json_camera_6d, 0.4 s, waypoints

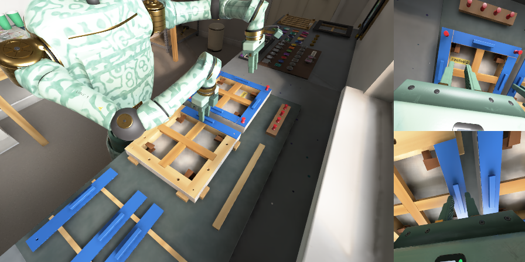R 29 -62 706, -1 65 76, 57 -62 54, 27. L 242 -271 762, 17 73 66, -57 62 -54, 26. Base. Camera 562, 1 -65 -76
{"right": {"position": [0.029, -0.062, 0.706], "rotation": [-0.819, -0.443, 0.366, 0.574, -0.618, 0.537], "gripper": 0.027}, "left": {"position": [0.242, -0.271, 0.762], "rotation": [0.802, 0.287, -0.523, -0.572, 0.619, -0.538], "gripper": 0.026}, "base": [0.000, 0.000, 0.000]}

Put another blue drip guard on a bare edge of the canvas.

{"right": {"position": [0.014, -0.062, 0.671], "rotation": [-0.762, -0.499, 0.414, 0.648, -0.574, 0.501], "gripper": 0.027}, "left": {"position": [0.242, -0.271, 0.762], "rotation": [0.801, 0.288, -0.525, -0.574, 0.618, -0.537], "gripper": 0.026}, "base": [0.000, 0.000, 0.000]}
